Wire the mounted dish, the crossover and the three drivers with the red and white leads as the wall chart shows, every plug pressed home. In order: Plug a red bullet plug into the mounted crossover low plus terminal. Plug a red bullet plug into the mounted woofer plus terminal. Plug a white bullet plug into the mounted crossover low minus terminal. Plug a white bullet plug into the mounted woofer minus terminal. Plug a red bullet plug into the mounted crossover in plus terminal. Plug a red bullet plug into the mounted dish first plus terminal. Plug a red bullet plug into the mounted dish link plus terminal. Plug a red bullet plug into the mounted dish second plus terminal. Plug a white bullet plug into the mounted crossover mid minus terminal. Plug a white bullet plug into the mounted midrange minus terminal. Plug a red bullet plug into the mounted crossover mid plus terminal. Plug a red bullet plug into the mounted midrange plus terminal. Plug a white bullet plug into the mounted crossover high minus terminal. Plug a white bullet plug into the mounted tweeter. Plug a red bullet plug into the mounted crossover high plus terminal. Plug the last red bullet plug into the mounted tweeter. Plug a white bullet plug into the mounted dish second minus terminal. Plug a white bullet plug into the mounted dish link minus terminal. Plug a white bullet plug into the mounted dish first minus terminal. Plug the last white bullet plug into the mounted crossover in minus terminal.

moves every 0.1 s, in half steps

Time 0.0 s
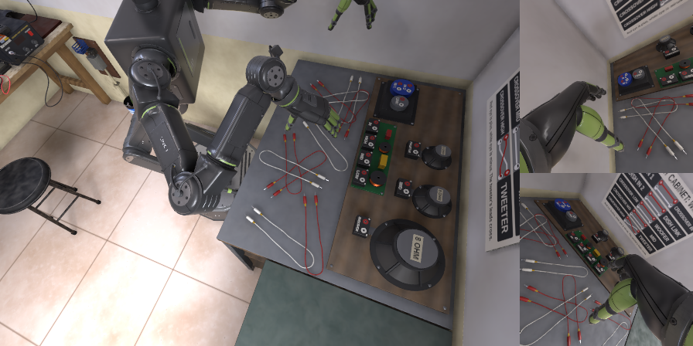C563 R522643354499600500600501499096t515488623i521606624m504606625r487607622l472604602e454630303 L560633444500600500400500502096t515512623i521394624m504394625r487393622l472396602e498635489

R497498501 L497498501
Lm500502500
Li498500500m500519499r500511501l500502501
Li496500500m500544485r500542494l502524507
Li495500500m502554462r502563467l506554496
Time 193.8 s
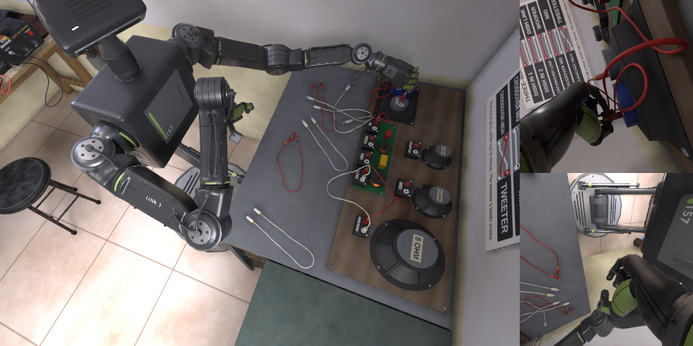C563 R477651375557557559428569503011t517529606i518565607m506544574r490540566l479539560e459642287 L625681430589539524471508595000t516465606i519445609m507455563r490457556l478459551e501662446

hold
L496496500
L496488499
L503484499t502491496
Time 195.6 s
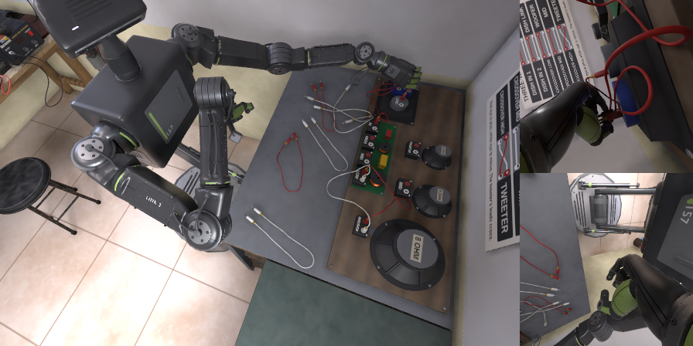C563 R477651375557557559428569503011t517529606i518565607m506544574r490540566l479539560e459642287 L627681430589539524471509595000t516465606i519445609m507455563r490457557l478459552e503659443

Lt501494497i501507496r500500499
Lt502493497i502508496m500500499
Lt502492496i502509495l500500499
Lt502491496
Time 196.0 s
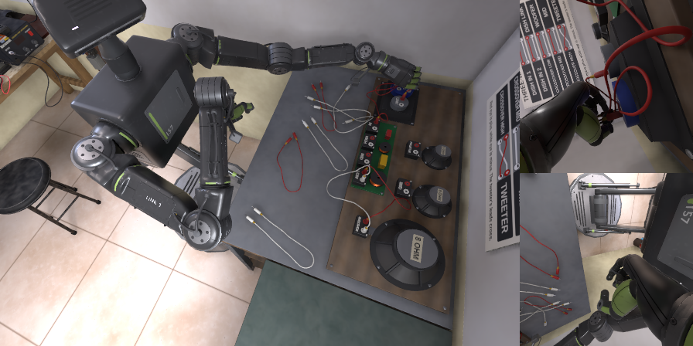C563 R477651375557557559428569503011t517529606i518565607m506544574r490540566l479539560e459642287 L627681430589539524471509595000t516465606i519445609m507455563r490457557l478459551e503659443

Li501510494
L496502500
L496492500
L496486499
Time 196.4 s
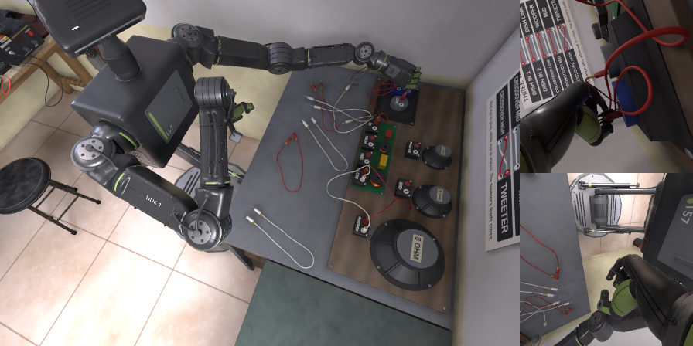C563 R477651375557557559428569503011t517529606i518565607m506544574r490540566l479539560e460642287 L627681431589539524471508595000t517465606i519445609m507455563r490457556l478459551e503659443

L493486497t502492496i502509495
L489488496t501494498i501506497r500499499
L490494498t501495498i501505497
Lm500500501r500500501l500500501
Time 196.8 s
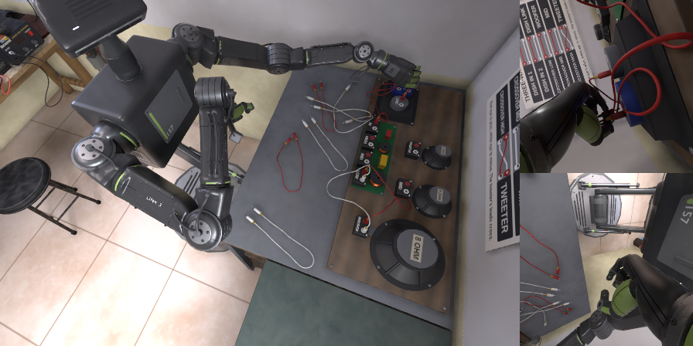C563 R477651375557557559428569503011t517529606i518565607m506544574r490540566l479539560e459642287 L626680430589539524471508595000t517465607i519445609m507455563r490457556l478459551e502661445

hold
hold
hold
L498496499
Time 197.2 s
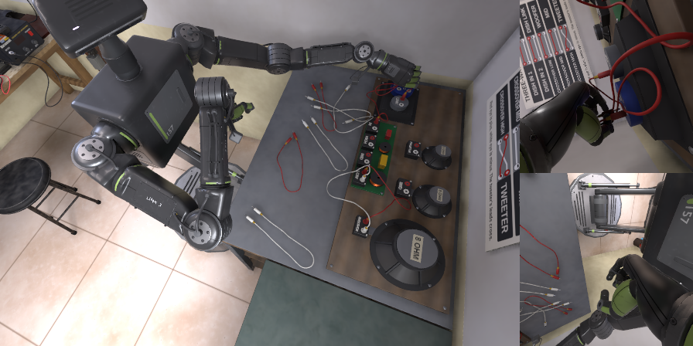C563 R477651375557557559428569503011t517529606i518565607m506544574r490540566l479539560e459642287 L626680430589539524471508595000t517465607i519445609m507455564r490457557l478459552e502661445

L500496500
L500500500
L498504499
L498508499
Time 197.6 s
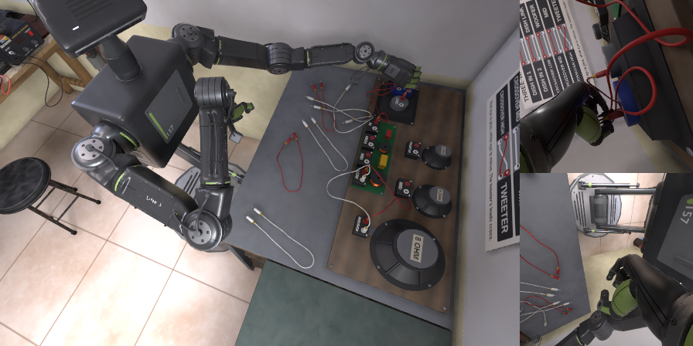C563 R477651375557557559428569503011t517529606i518565607m506544574r490540566l479539560e459642287 L626681431589539524471508595000t517465607i519445609m507455564r490457557l478459552e503660444

L496508499
hold
hold
Lt501494497i501506496
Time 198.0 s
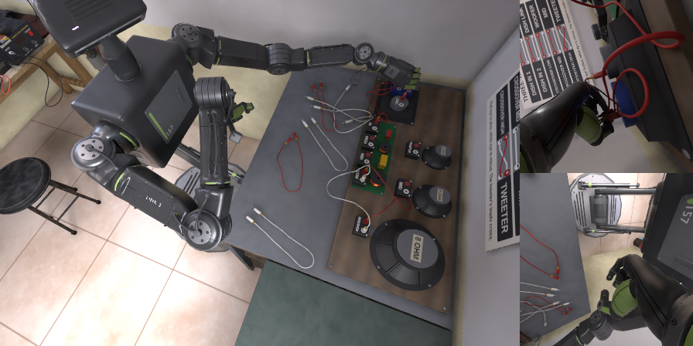C563 R477651375557557559428569503011t517529606i518565607m506544574r490540566l479539560e459642287 L626682431589539524471508595000t517465607i519445609m507455564r490457557l478459552e503660444

Lt501495498i501506497
Lt501494497r500500499
Lt501493497i501507496
L496500499t502490495i502510494
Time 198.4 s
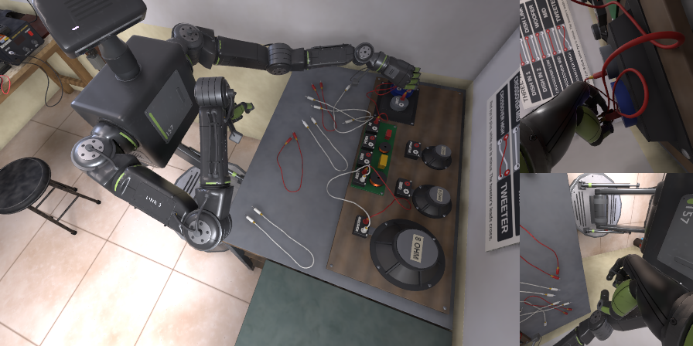C563 R477651375557557559428569503011t517529606i518565607m506544574r490540566l479539560e459642287 L626682431589539524471508595000t517465606i519445609m507455564r490457556l478459552e503660444

L495504496t502485492i503514491
L495506496t503482489i503518487
L493512497t503482489
L490514498m500500499l501500499
